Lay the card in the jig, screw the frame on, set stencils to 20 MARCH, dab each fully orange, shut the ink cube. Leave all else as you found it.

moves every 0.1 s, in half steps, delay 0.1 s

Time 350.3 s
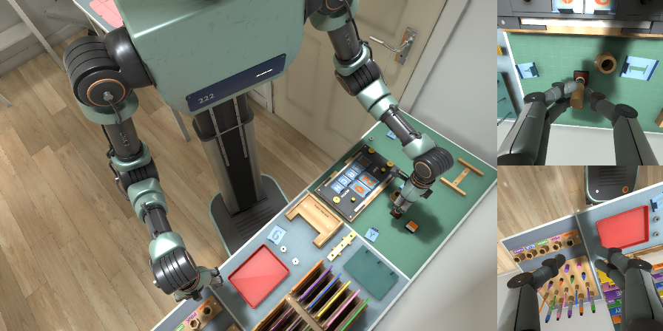C560 R445717282501600500589500545043t500469646i512530647m488530647e406676349 L597749348498600493575506566004t500512645i512489646m488491646e557671418

hold
hold
L499496504
L498484507
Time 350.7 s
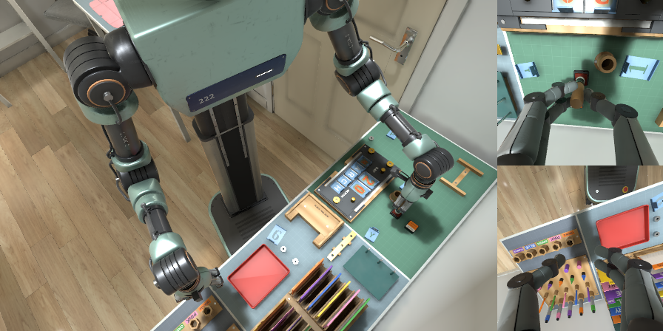C560 R445717282501600500589500545043t500469646i512530647m488530647e406676349 L597749348498600493575506566004t500512645i512489646m488491646e557671418

L494456513
L484434527
L467450556
L452478580
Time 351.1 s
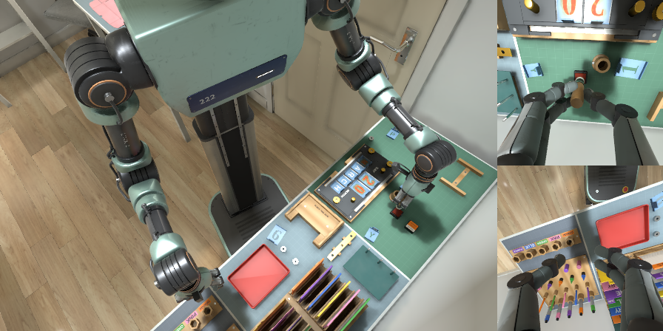C560 R445717282500600500589500545043t500469646i512530647m488530647e406676349 L595739352499600493575506566005t500512645i512489646m488491646e558668429

L445494591
L445498591
L445500591
L447500586
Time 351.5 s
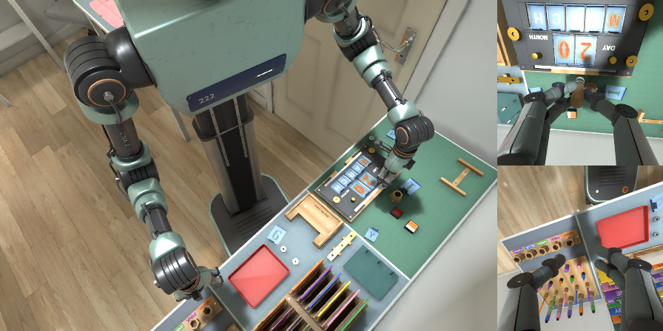C560 R445717282500600500589500545043t500469646i512530647m488530647e406676349 L583738372499600493575506566005t500512645i512489646m488491646e558658451

L447508586
L454518575
L470534548
L488544521501500502500
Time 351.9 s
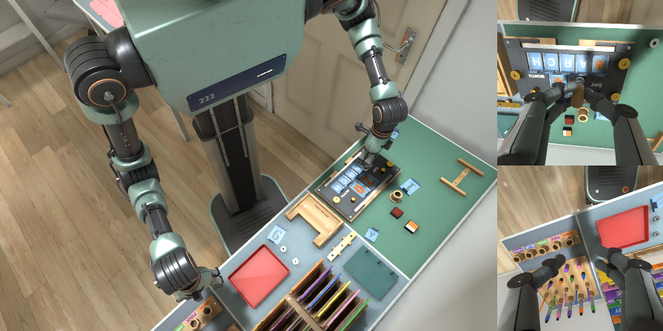C560 R445717282500600500589500545043t500469646i512530647m488530647e406676349 L573741389498600493575506566004t500512645i512489646m488491646e556650463

L496538506
L497524499500500500500
L499512498
L499504503
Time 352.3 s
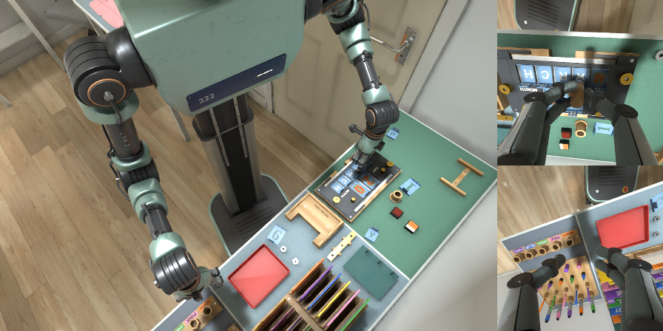C560 R445717282500600500589500545043t500469646i512530647m488530647e406676349 L572748389498600493575507566004t500512645i512489646m488491646e551654461

L499496504
L499490504
L496490506
L492494507
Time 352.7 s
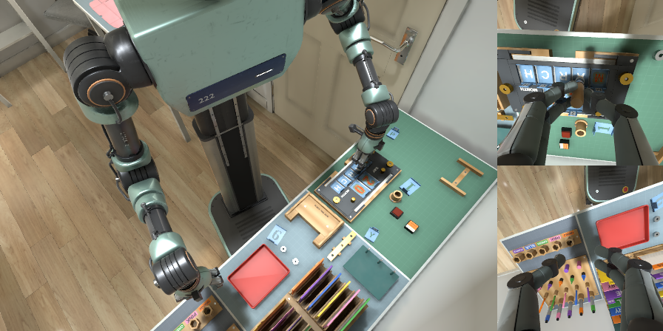C560 R445717282500600500589500545043t500469646i512530647m488530647e406676349 L572747390498600493575506566005t500512645i512489646m488491646e552652462

L492504507
L495512504
hold
hold
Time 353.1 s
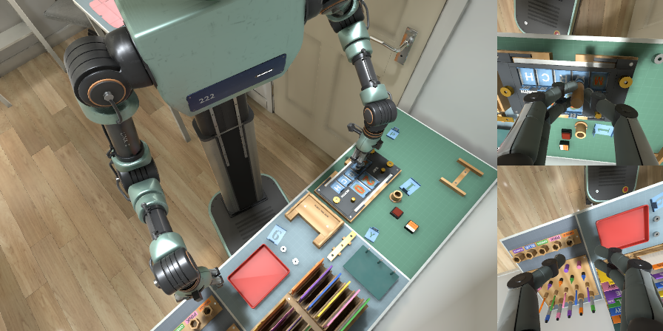C560 R445717282500600500589500545043t500469646i512530647m488530647e406676349 L571748391498600493575507566004t500512645i512489646m488491646e551653462

L501504502
L501502502
L501496502
L499490503
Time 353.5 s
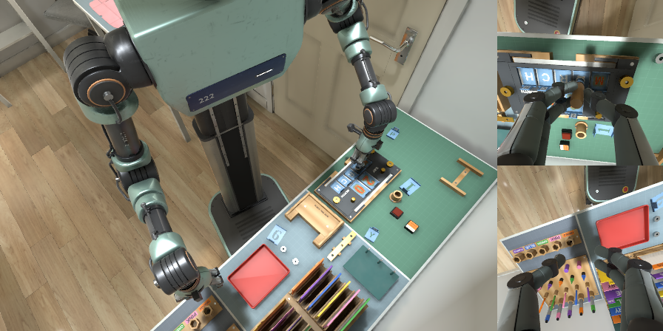C560 R445717282500600500589500545043t500469646i512530647m488530647e406676349 L571748391498600493575506566004t500512645i512489646m488491646e551653462

L490490501
L484496503
L486504503
L494510500
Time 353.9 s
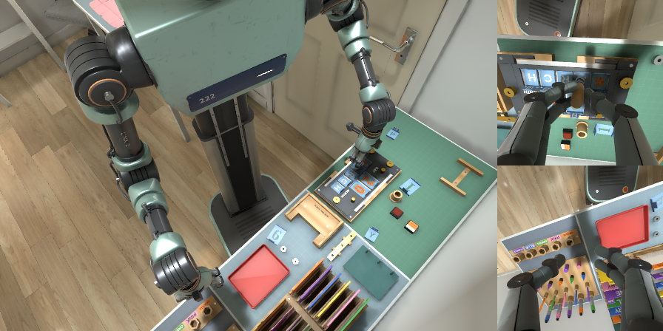C560 R445717282500600500589500545043t500469646i512530647m488530647e406676349 L569747391498600493575506566005t500512645i512489646m488491646e550653463

L497508499
hold
L501504502
hold
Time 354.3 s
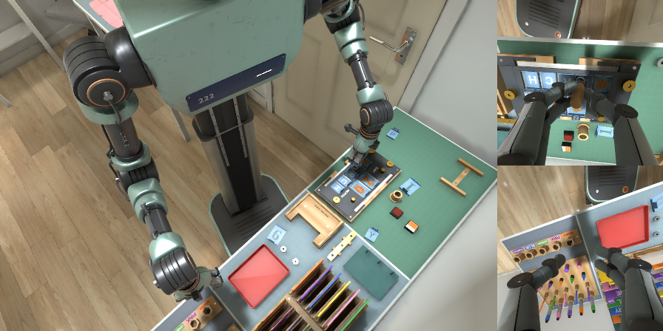C560 R445717282501600500589500545043t500469646i512530647m488530647e406676349 L569748391498600493575506566004t500512645i512489646m488491646e549653463

hold
L499502503
L499496503
L501490504
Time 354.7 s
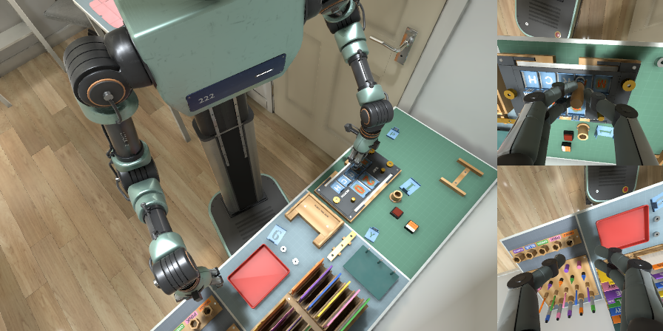C560 R445717282500600500589500545043t500469646i512530647m488530647e406676349 L569748391498600493575506566004t500512645i512489646m488491646e549653463

L509490507
L513494514
L510506511
L502512506
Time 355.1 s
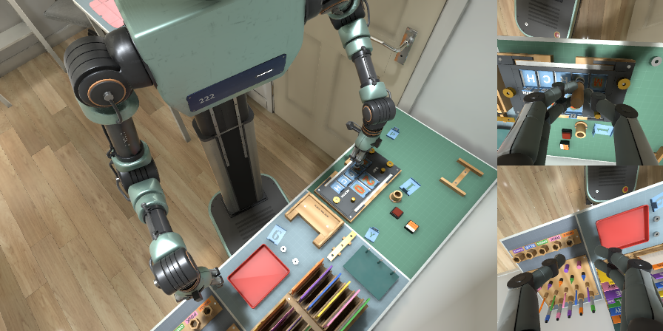C560 R445717282500600500589500545043t500469646i512530647m488530647e406676349 L571747393498600493575506566005t500512645i512489646m488491646e553650464

L498508501
hold
hold
hold
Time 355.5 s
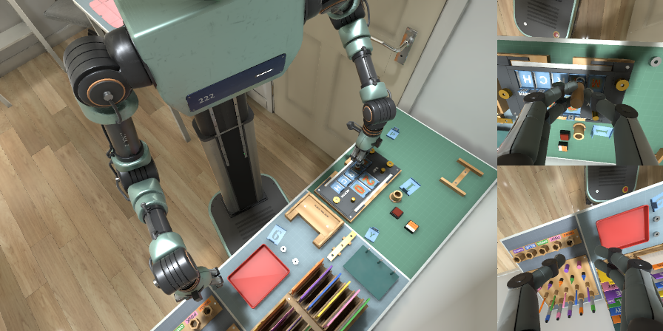C560 R445717282501600500589500545043t500469646i512530647m488530647e406676349 L571748393498600493575506566004t500512645i512489646m488491646e552651464

hold
hold
hold
hold
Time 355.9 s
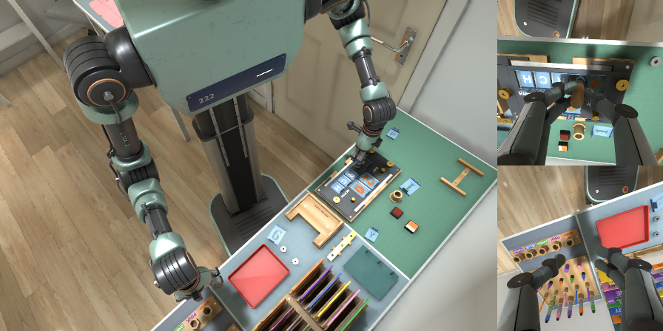C560 R445717282500600500589500545043t500469646i512530647m488530647e406676349 L571748393498600493575506566004t500512645i512489646m488491646e552651464

L499504503
hold
hold
L499502503
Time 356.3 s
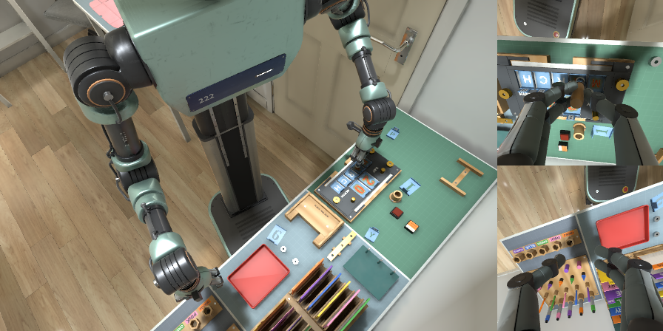C560 R445717282500600500589500545043t500469646i512530647m488530647e406676349 L571748393498600493575506566004t500512645i512489646m488491646e552651464

L499496503
L502484499
L509458484
L518440466
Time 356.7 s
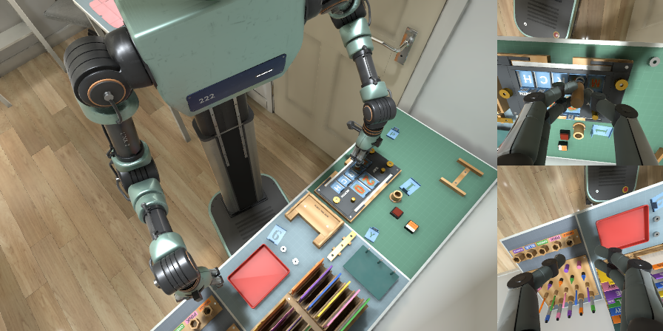C560 R445717282500600500589500545043t500469646i512530647m488530647e406676349 L572745393498600493575506566005t500512645i512489646m488491646e556648464

L534456439
L549482415
L553496403
L553498403
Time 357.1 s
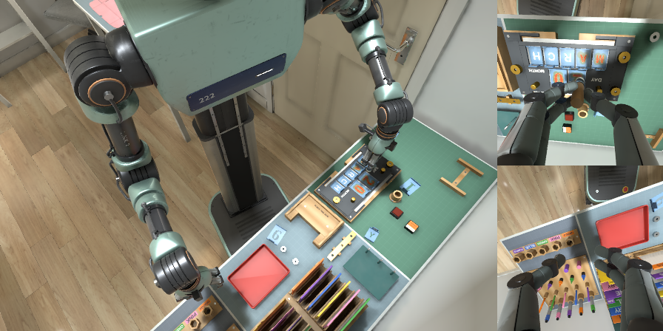C560 R445717282500600500589500545043t500469646i512530647m488530647e406676349 L580738378498600493575507566005t500512645i512489646m488491646e559657452

L553498403
L552500408
L551508410
L544522421
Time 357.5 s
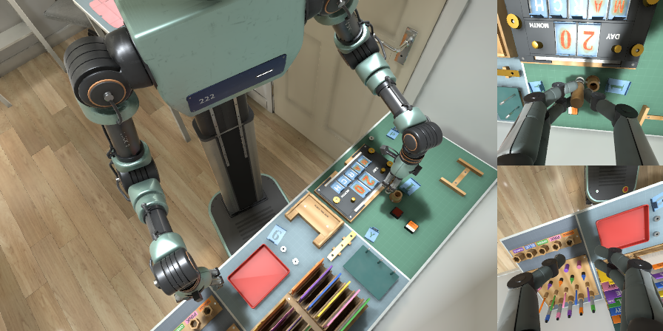C560 R445717282500600500589500545043t500469646i512530647m488530647e406676349 L592738357497600493575507566005t500512645i512489646m488491646e559668429

L526540453
L509550482
L498538501
L499520504
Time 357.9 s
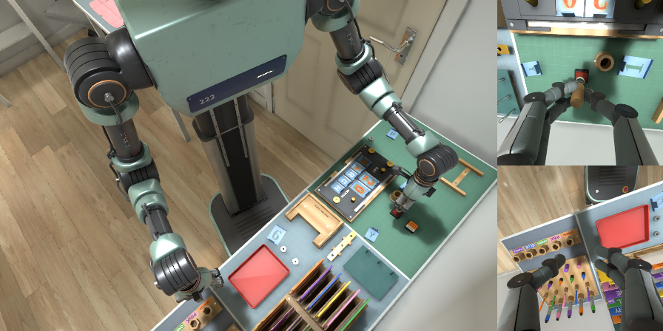C560 R445717282500600500589500545043t500469646i512530647m488530647e406676349 L597748348497600494575506566005t500512645i512489646m488491646e557671418

L499508503
hold
L499504503
hold
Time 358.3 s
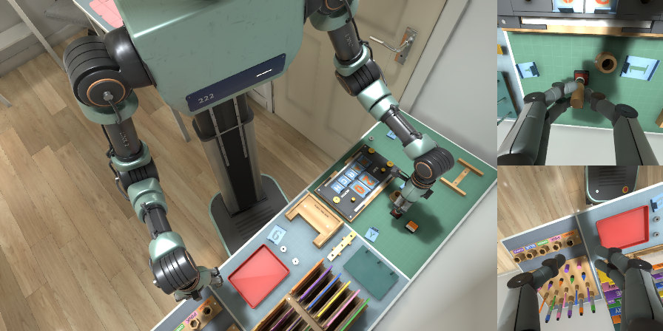C560 R445717282501600500589500545043t500469646i512530647m488530647e406676349 L597749348498600493575506566004t500512645i512489646m488491646e557671417

hold
hold
L498496505
L496484508
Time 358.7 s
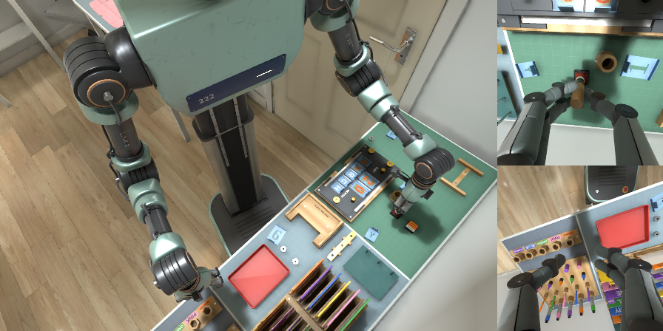C560 R445717282500600500589499545043t500469646i512530647m488530647e406676349 L597749348498600493575506566004t500512645i512489646m488491646e557671417

L489456512
L479434524
L460450550
L440476572
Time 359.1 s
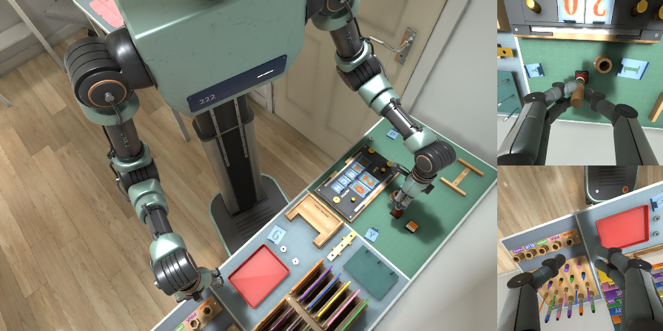C560 R445717282500600500589500545043t500469646i512530647m488530647e406676349 L594739352498600493575506566005t500512645i512489646m488491646e558669428

L431494581500500500500
L431498581
L431500581
L432500579
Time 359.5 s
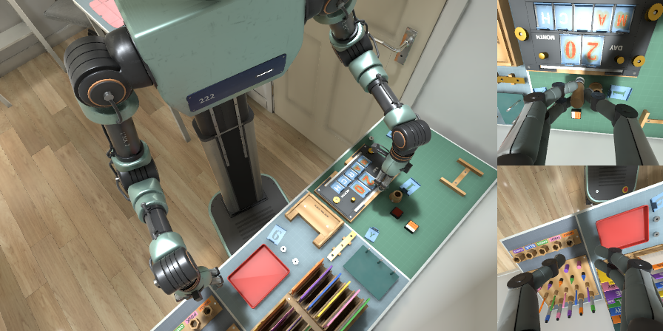C560 R445717282500600500589500545043t500469646i512530647m488530647e406676349 L580738369499600493575506566004t500512645i512489646m488491646e553662448

L436508573
L443518567
L464534542t500486494m500510495
L485544518
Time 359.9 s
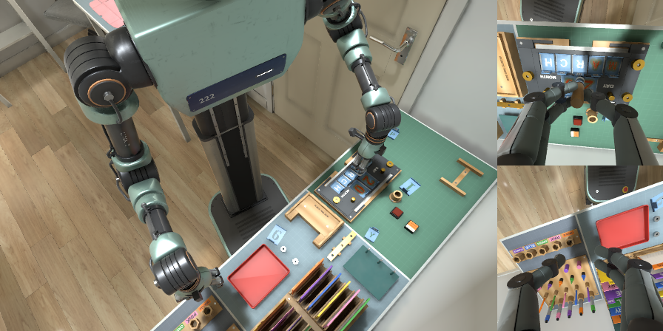C560 R445717282500600500589500545043t500469646i512530647m488530647e406676349 L567741384498600493575506566004t500512645i512489646m488491646e547657460

L495538504
L500526500
L500512500
hold
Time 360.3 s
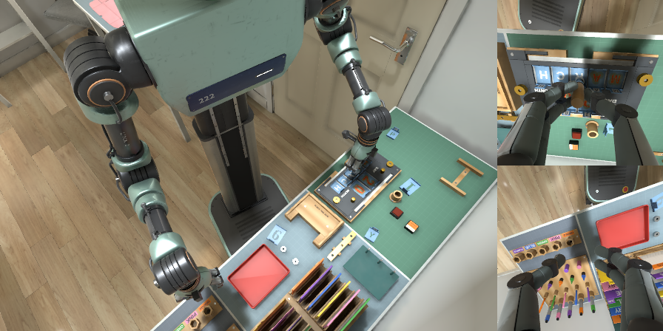C560 R445717282500600500589500545043t500469646i512530647m488530647e406676349 L566748384498600493575506566004t500512645i512489646m488492645e543659458

L499496504
L499488503
L494490494
L488496489
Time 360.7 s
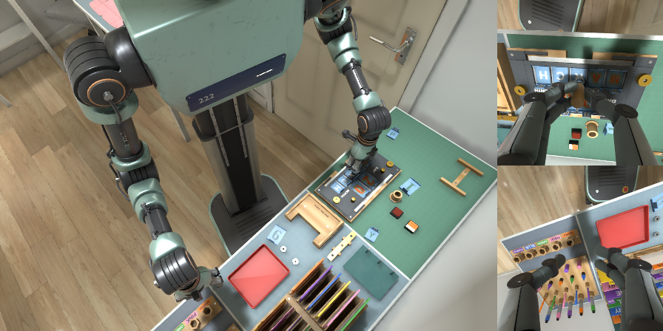C560 R445717282500600500589500545043t500469646i512530647m488530647e406676349 L566747385498600493575506566004t500512645i512489646m488492645e543659458

L489504493
L493510498
L498508501
hold
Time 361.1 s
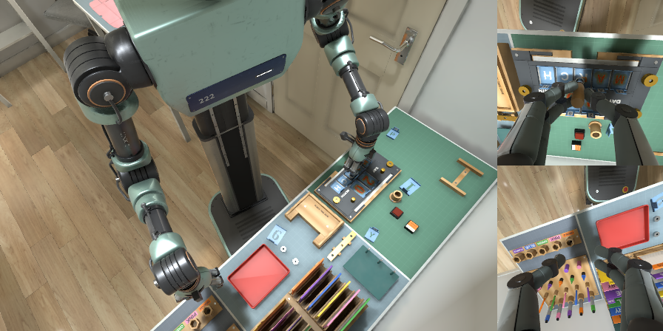C560 R445717282501600500589499545043t500469646i512530647m488530647e406676349 L564748383498600493575506566004t500512645i512489646m488492645e540661457

L501504502
L501502502
L501496502
L499488503t500485493i500513495m500508497
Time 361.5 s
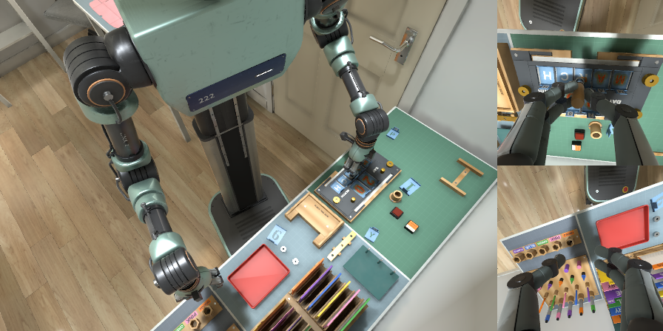C560 R445717282500600500589500545043t500469646i512530647m488530647e406676349 L564748383498600493575506566004t500512645i512489646m488492645e541661457

L492488507
L486496515
L489506512
L495512504
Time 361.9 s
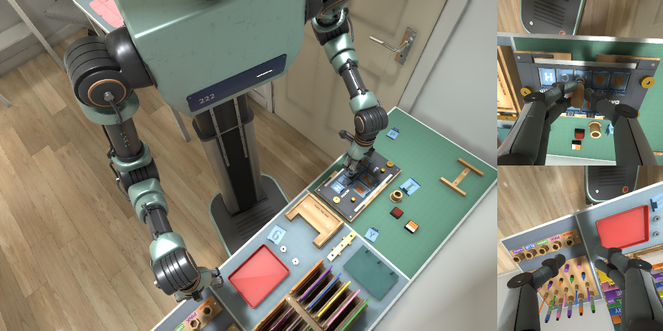C560 R445717282500600500589500545043t500469646i512530647m488530647e406676349 L563747385498600493575506566005t500512645i512489646m488491646e540659459

L498508501
hold
hold
hold
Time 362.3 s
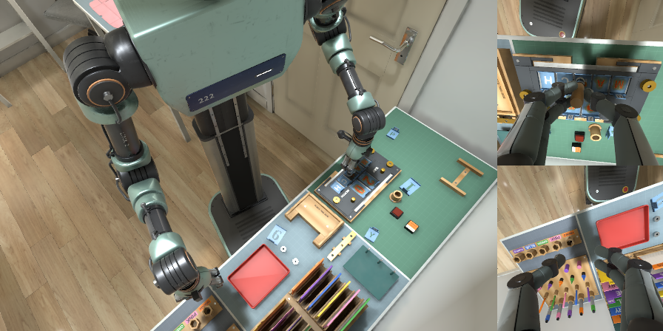C560 R445717282501600500589500545043t500469646i512530647m488530647e406676349 L563748385498600493575506566004t500512645i512489646m488491646e539660459

hold
hold
L499496503
L501490502
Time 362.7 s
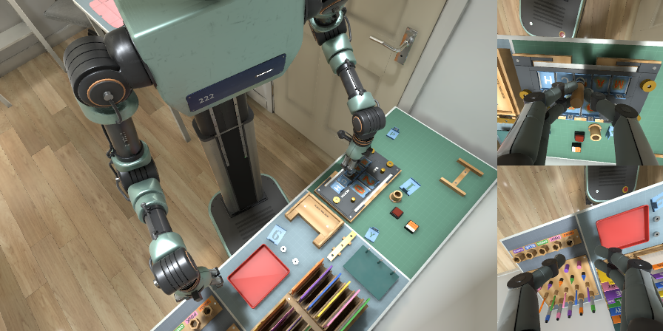C560 R445717282500600500589500545043t500469646i512530647m488530647e406676349 L563748385498600493575506566004t500512645i512489646m488491646e540660459

L506490506
L512494511
L510504509
L502512506
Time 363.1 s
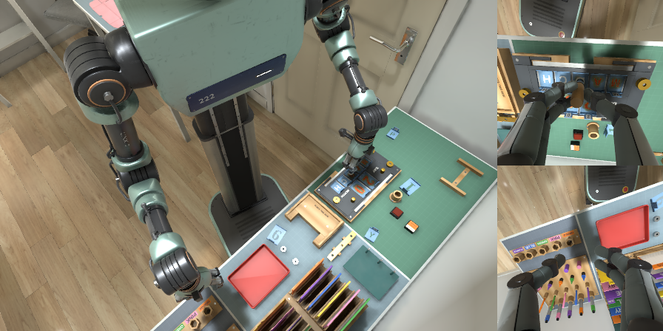C560 R445717282500600500589500545043t500469646i512530647m488530647e406676349 L564746386498600493575506566004t500512645i512488646m488491646e543658460

L499510503
hold
hold
hold
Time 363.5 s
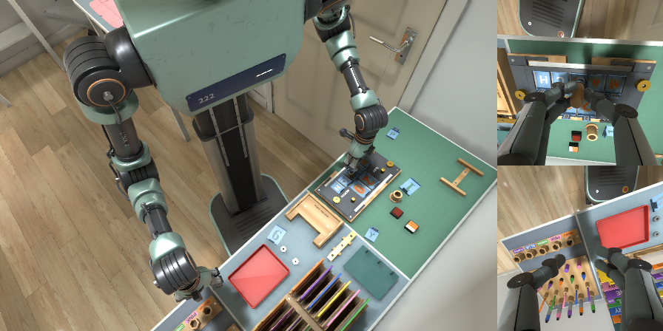C560 R445717282501600500589499545043t500469646i512530647m488530647e406676349 L564748387498600493575506566004t500512645i512488646m488491646e542658460

hold
hold
hold
hold
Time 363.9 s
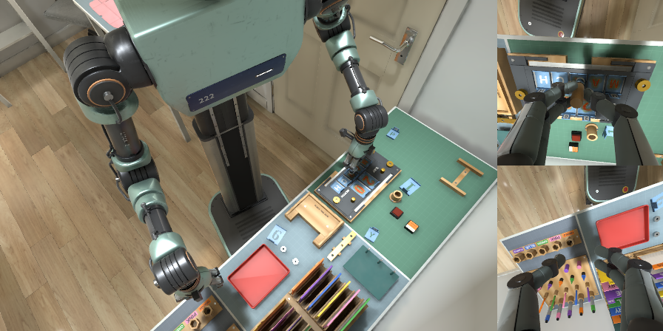C560 R445717282500600500589500545043t500469646i512530647m488530647e406676349 L565748387498600493575506566004t500512645i512488646m488491646e542658460

hold
hold
hold
L501502502
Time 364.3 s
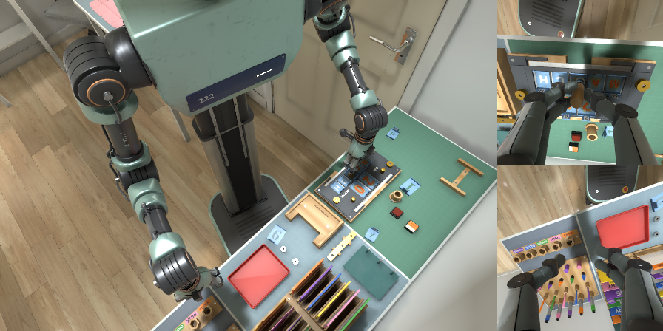C560 R445717282500600500589500545043t500469646i512530647m488530647e406676349 L564748387498600493575506566004t500512645i512488646m488491646e542658460

L501494502
L502484499
L511458488
L524440471
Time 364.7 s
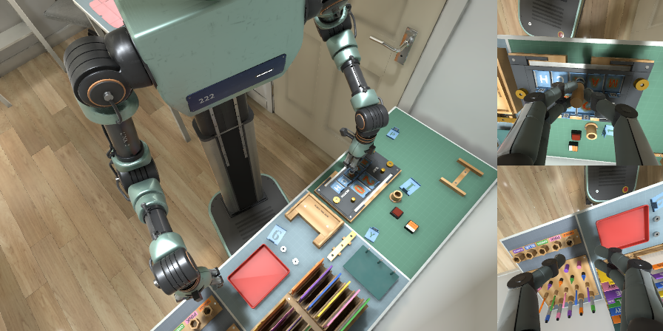C560 R445717282500600500589500545043t500469646i512530647m488530647e406676349 L565745386498600493575506566004t500512645i512488646m488491646e546656461

L543458447
L562482428
L569496419i500514493
L570498416
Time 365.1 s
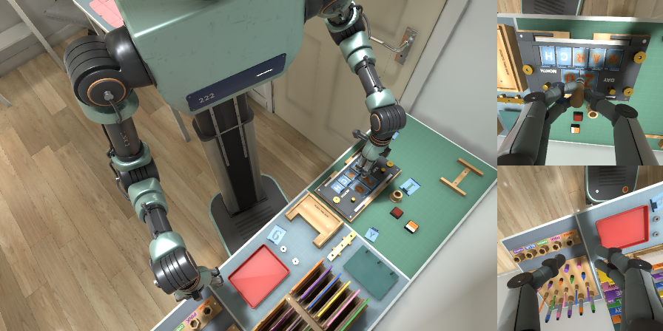C560 R445717282500600500589500545043t500469646i512530647m488530647e406676349 L576738374498600493575506566004t500512645i512488646m488491646e554662449

L567498417
L567498419
L564510423
L555524434
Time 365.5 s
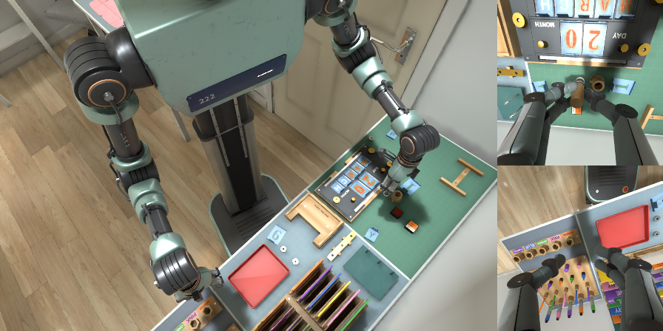C560 R445717282500600500589500545043t500469646i512530647m488530647e406676349 L591738356498600493575506566004t500512645i512489646m488491646e558669427

L533540461
L510548486
L499538503
L497520503
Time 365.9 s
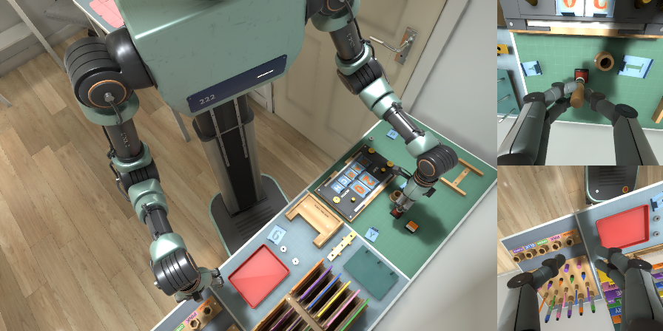C560 R445717282500600500589500545043t500469646i512530647m488530647e406676349 L597748348497600493575506566004t500512645i512489646m488491646e557671418

L499506503
L499504503
hold
hold
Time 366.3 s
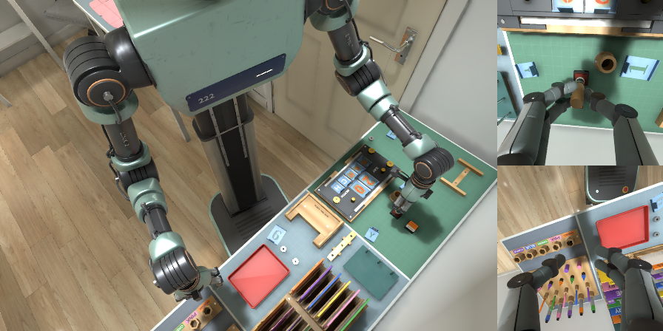C560 R445717282500600500589500545043t500469646i512530647m488530647e406676349 L597749348498600493575506566004t500512645i512489645m488491646e557671417

hold
hold
L498494505
L496482506
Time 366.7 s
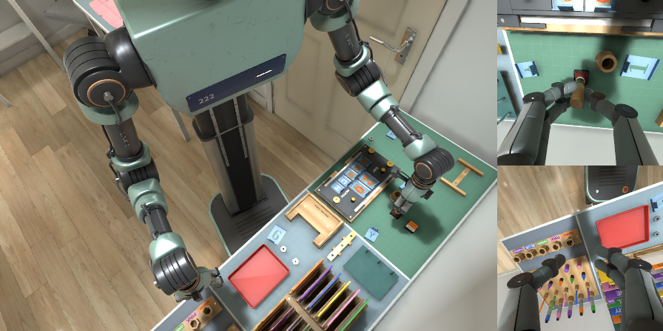C560 R445717282500600500589500545043t500469646i512530647m488530647e406676349 L597749348498600493575506566004t500512645i512489645m488491646e557671417

L489456510
L473436520
L446450540
L424476556
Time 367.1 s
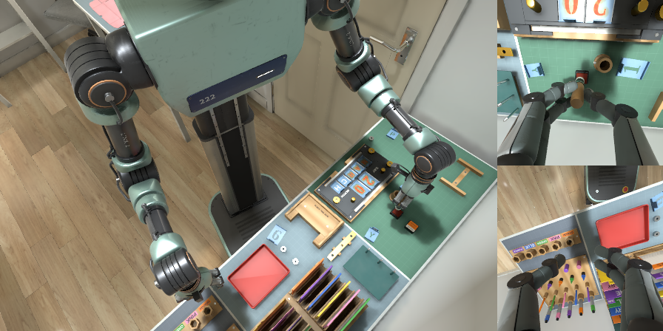C560 R445717282500600500589500545043t500469646i512530647m488530647e406676349 L593739351498600493575506566004t500512645i512489645m488491646e556670427

L414494564
L414498562
L414500562
L415502559
